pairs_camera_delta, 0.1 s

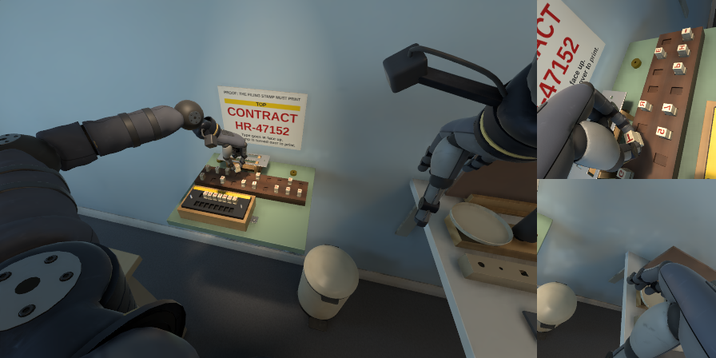R 227 14 311, 0 73 69, 52 -59 62, 96, tips 15 -12 123, 21 106 124, 4 106 125, -13 107 122, -28 104 102. L -103 -45 707, 0 73 69, -87 34 -36, 2, tips 15 -34 125, 16 -59 126, 7 -44 67, -10 -41 60, -21 -41 54. Camera 1352, 0 -73 -69

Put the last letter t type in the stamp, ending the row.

R: position x=+0 y=+0 z=+0 | L: position x=-15 y=+9 z=-9 rotation rx=-0.5 ry=+14.5 rz=+13.7 grip=-2 thumb thumb_x=+1 thumb_y=-9 thumb_z=-2 index index_x=+2 index_y=+9 index_z=-2 middle middle_x=+0 middle_y=+0 middle_z=+0 ring ring_x=+0 ring_y=+0 ring_z=+0 little little_x=+1 little_y=+0 little_z=+0
